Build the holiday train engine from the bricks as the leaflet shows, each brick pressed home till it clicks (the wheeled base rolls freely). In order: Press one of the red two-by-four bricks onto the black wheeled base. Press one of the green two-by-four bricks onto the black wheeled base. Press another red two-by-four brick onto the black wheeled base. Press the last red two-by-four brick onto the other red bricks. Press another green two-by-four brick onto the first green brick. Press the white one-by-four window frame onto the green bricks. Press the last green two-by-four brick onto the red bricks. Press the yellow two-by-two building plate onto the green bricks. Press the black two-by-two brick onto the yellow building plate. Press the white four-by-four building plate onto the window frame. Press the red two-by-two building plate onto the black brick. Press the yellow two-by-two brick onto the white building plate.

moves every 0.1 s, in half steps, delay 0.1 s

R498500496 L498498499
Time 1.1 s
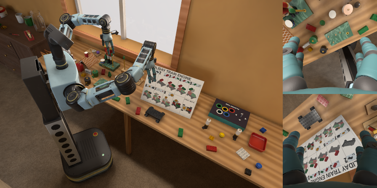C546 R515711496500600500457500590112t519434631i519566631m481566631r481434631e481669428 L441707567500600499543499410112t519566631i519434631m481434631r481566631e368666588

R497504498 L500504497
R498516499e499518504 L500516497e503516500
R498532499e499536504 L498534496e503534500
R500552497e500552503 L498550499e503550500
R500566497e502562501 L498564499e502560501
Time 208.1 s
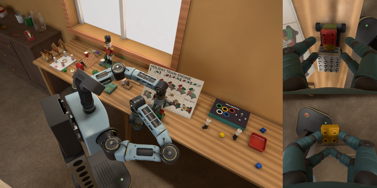C546 R498747416500600500582500443024t519480630i519521631m481505625r481496625e535710353 L536761463503600505444506417065t518541631i519461631m481463631r481536632e466703494

L449418488497500500500m500496500
L414418479
L386428476496500502500e444448556
L365440485
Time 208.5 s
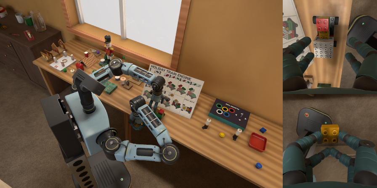C546 R498747416500600500582500443024t519480630i519521631m481505625r481496625e535710353 L528749461503600504444505417071t518544631i519456631m481457631r481542631e462697498

L356450501496500505500i500501500
L355454522
L358456545496500505500
L363458561496500505500
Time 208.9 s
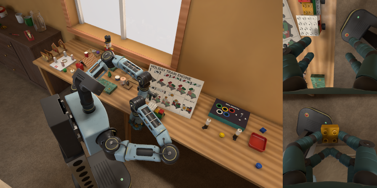C546 R498747416500600500582500443024t519480630i519521631m481505625r481496625e535710353 L506740461503600502444503417071t518544631i519457631m481457631r481543631e450690510

L372460572496500505500
L388466571
L408472564
L441480543499500504500e437504525
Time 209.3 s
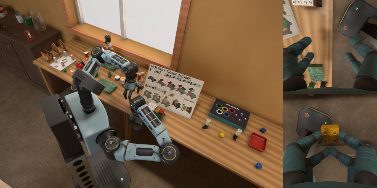C546 R498747417500600500582500443024t519480630i519521631m481505625r481496625e535710353 L489735471502600501444502417070t518544631i519457631m481457631r481543631e432691522

L468490524
hold
hold
hold
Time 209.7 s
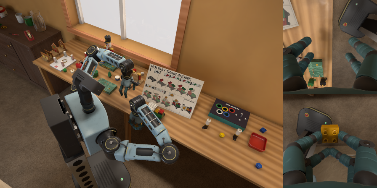C546 R498747417500600500582500443024t519480630i519521631m481505625r481496625e535710353 L481732477500600500444500417070t518544631i519457631m481457631r481543631e424691525

hold
hold
hold
L500500497
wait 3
R522502524500524500500
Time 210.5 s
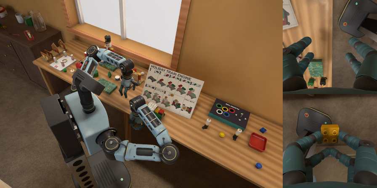C546 R498747417500600500582500443024t519480630i519521631m481505625r481496625e535710353 L482732476500600500444500417070t518544631i519457631m481457631r481543631e424691525

R548506550500548500500
R570508574500568497500
R576512586500576497500
R577512594500582497500
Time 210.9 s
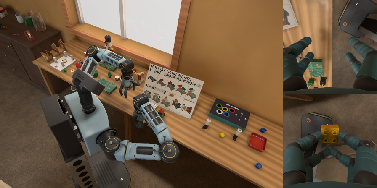C546 R503748423500600499569500428024t519480630i519521631m481505625r481496625e536711356 L481732476500600500444500417070t518544631i519457631m481457631r481543631e424691525

R572512598500584497500
R566512603500584497500e495486581 L497498498
R558512607500584497500e491488590
R545510615500584497500
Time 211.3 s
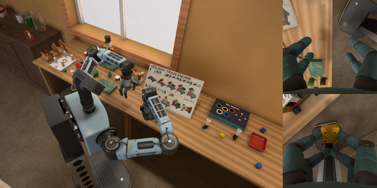C546 R515750438499600498530498405024t519480630i519521631m481505625r481496625e536710367 L482732476500600500444500417070t518544631i519457631m481457631r481543631e424691525

R531510620500584497500
R514510622500586497500
R503510621500584497500
R496510616500580497500
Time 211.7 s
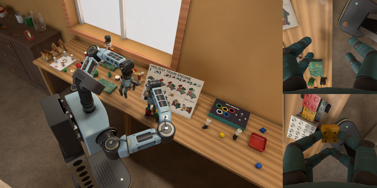C546 R522752457498600496484496401024t519480630i519521631m481505625r481496625e533709384 L481732476500600500444500417070t518544631i519457631m481457631r481543631e424691525

R492508606501572498500
R493506574502552497500
hold
hold
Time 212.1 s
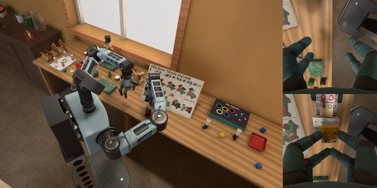C546 R521753473497600496450495414024t519480630i519521631m481505625r481496625e525708400 L481732477500600500444500417070t518544631i519457631m481457631r481543631e424691525

hold
hold
hold
hold
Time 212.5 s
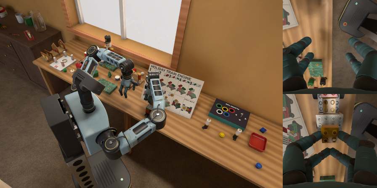C546 R521754476498600497443497418024t519480630i519521631m481505625r481496625e524708401 L481732477500600500444500417070t518544631i519457631m481457631r481543631e424691525

hold
R500498497
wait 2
R498506496
R496514495503498500500
R496524495
R498526496
R498524496503500500500
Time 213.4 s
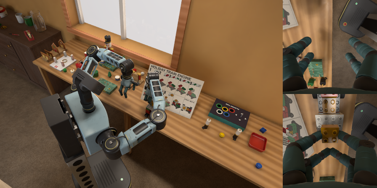C546 R521755476499600498443497418024t519480630i519521631m481505625r481496625e525709401 L481732477500600500444500417070t518544631i519457631m481457631r481543631e424691525

R498518496
hold
R498506499
hold
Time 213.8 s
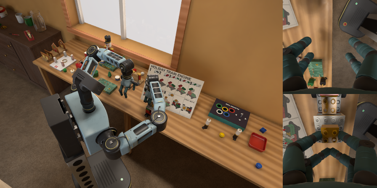C546 R521759476499600499443498418024t519480630i519521631m481505625r481496625e526711400 L481732477500600500444500417070t518544631i519457631m481457631r481543631e424691525

hold
R500498497
hold
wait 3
R500498497
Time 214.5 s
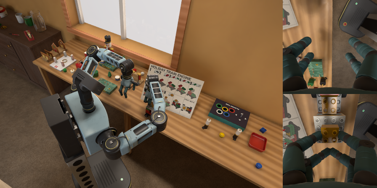C546 R521759476499600499443498418024t519480630i519521631m481505625r481496625e526711400 L481732477500600500444500417070t518544631i519457631m481457631r481543631e424691525

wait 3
R497500498501498498500
R497502498
R498506499
R500514497
R500520497
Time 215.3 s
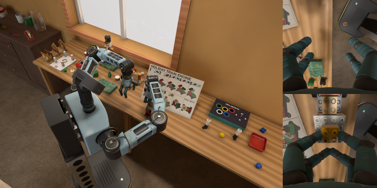C546 R521759476499600499444499417024t519480630i519521631m481505625r481496625e526711400 L481732476500600500444500417070t518544631i519457631m481457631r481543631e424691525

R500524497
R500530497
R498526499
R498524499t500532483i500455469
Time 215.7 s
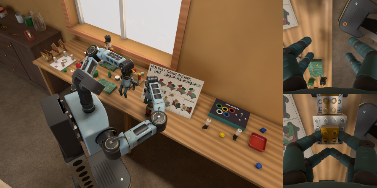C546 R521761476500600499444500417024t519480630i519520630m481505625r481496625e526712400 L481732476500600500444500417070t518544631i519457631m481457631r481543631e424691525

R500516497
R501510498
hold
R500510497
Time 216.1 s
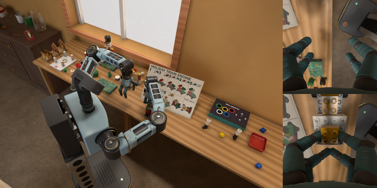C546 R521761476501600499444500417024t519480630i519520630m481505625r481496625e526712400 L481732476500600500444500417070t518544631i519457631m481457631r481543631e424691525

hold
hold
hold
R500504497t500517494i500474489m500485491r500515491
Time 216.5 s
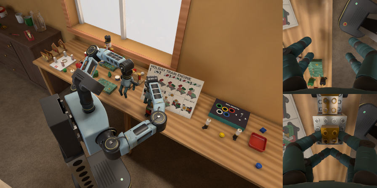C546 R521761476500600499444499417024t519480630i519520630m481505625r481496625e526712400 L481732476500600500444500417070t518544631i519457631m481457631r481543631e424691525

R500498497t500501500i500501500m500501500r500501500
R500496497t500498500i500502500m500502500r500498500
R497492498t500496500i500504500m500504500r500496500
R497476498t500489500i500509500m500515502r500483502
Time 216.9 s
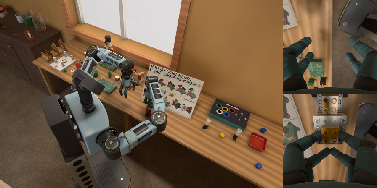C546 R521761476500600499444499417028t519479630i519523630m481508626r481494626e526711400 L481732477500600500444500417070t518544631i519457631m481457631r481543631e424691525

R498452493t500474501i500524500m500530505r500468505
R500424473500500500500t500473501i500526500m500537505r500462505
R502402447t500482500i500520500m500530503r500470503
R503398408i500510500m500519501r500481501
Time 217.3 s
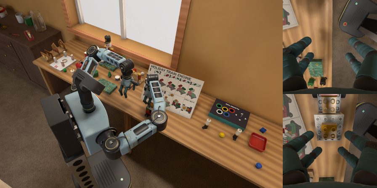C546 R521755475499600499444499417068t519457631i519541631m481531631r481469631e526709399 L481732477500600500444500417070t518544631i519457631m481457631r481543631e424691525

R505406382r500491500e533446398
R504422376e529452393
R503440388r500498499e521462404
R501462424m500502499
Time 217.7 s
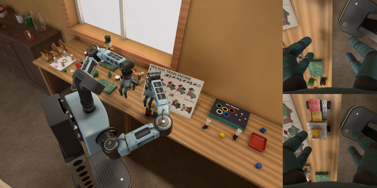C546 R521740459500600500444500417085t519450631i519550631m481549632r481451632e531701385 L481732476500600500444500417070t518544631i519457631m481457631r481543631e424691525

R501480458
hold
hold
hold
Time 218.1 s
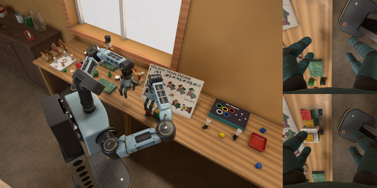C546 R522735450500600500444499417085t519450631i519551631m481551631r481450631e533698377 L481732476500600500444500417070t518544631i519457631m481457631r481543631e424691525

R497500498
hold
hold
hold
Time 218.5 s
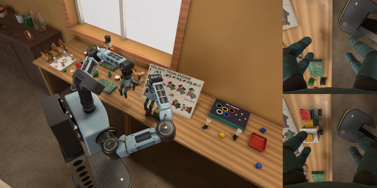C546 R522735450500600499444499417085t519450631i519551631m481551631r481450631e533698377 L481732476500600500444500417070t518544631i519457631m481457631r481543631e424691525

hold
hold
hold
hold
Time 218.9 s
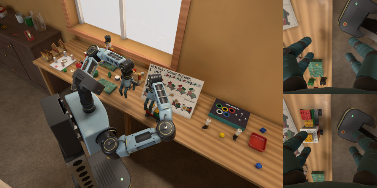C546 R522735450499600499444499417085t519450631i519551631m481551631r481450631e533698377 L481732476500600500444500417070t518544631i519457631m481457631r481543631e424691525

done
